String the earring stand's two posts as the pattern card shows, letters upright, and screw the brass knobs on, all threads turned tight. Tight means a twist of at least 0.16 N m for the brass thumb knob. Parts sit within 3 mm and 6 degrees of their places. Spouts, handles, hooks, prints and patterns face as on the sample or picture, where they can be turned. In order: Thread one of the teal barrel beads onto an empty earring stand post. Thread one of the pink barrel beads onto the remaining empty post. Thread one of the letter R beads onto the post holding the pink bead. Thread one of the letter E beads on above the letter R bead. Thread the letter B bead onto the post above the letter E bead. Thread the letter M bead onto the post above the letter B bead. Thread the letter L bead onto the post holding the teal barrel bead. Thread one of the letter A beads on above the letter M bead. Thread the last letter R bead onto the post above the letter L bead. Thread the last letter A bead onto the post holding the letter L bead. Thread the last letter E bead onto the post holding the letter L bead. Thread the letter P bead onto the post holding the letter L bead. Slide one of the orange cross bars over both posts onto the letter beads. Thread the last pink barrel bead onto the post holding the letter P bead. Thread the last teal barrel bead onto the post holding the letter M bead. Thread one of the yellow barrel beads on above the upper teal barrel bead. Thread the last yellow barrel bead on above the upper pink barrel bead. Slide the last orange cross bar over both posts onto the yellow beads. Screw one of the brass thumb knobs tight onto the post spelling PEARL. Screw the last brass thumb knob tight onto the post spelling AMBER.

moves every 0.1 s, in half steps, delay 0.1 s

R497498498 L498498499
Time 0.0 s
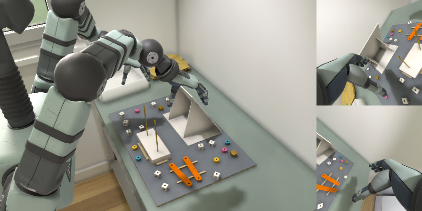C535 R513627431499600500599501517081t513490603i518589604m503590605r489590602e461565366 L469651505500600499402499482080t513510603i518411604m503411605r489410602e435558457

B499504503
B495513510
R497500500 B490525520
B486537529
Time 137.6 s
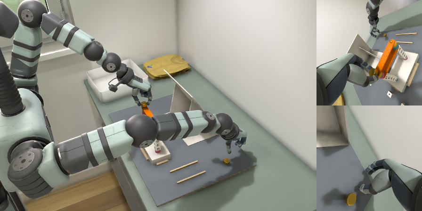C535 R558701458499600500577500564039t512513605i520565605m505565605r492534555e479632407 L476665485499600500400499504010t513477604i512445605m505462553r492464546e393575494

L497498500500604500500
L498498499500606500500
L498498499500604500500t500488497
L497498500501604498500
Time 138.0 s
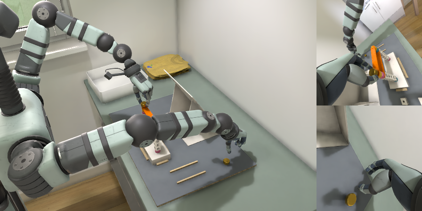C535 R558701458499600500577501564039t512513605i520565605m505565605r492534555e479632407 L476665485499600499432500573010t513477604i513445605m505462553r492464546e397582511

L497498500501604498500
L498498499500604500500
L498498499500604500500
L497498500500604500500
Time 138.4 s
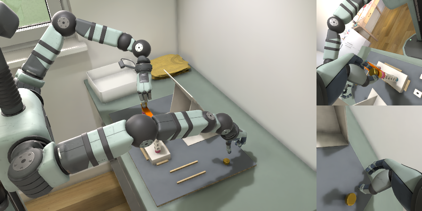C535 R558701458499600500577500564039t512513605i520565605m505565605r492534555e479632407 L476665485500600499504501600010t513476604i512445605m505462553r492464546e410593515

L497498500500604500500
L497498498500602500500
L497500498502602501500e557560458
L497500500502604501500e546538442
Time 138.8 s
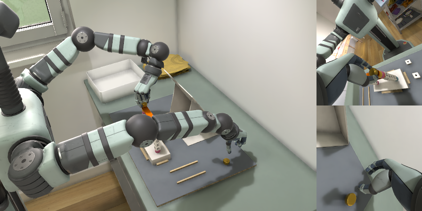C535 R558701458499600500577501564039t512513605i520565605m505565605r492534555e479632407 L476665486500600498573501568010t513476604i512445605m505462553r492464546e425608512

L497498498502600501500e532514431
L497498498500584500500e518494433
L496498499500562500500e506488445
L497498500500532500500
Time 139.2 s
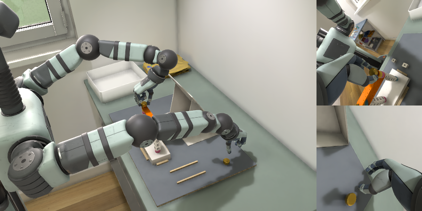C535 R558701458499600500577501564039t512513605i520565605m505565605r492534555e479632407 L476665486499600499600501507010t513476604i512445605m505462553r492464546e431610499

L497498500500510500500
hold
L497498500501500498500
hold
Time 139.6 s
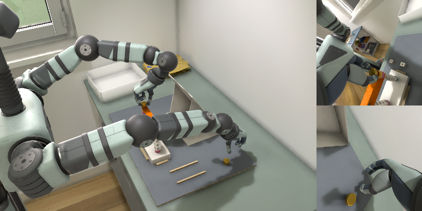C535 R558701458499600500577501564039t512513605i520565605m505565605r492534555e479632407 L476665486498600499600502498010t513476604i512445605m505462553r492464546e431609495

hold
Le500494490
Le496486482
Le496488479
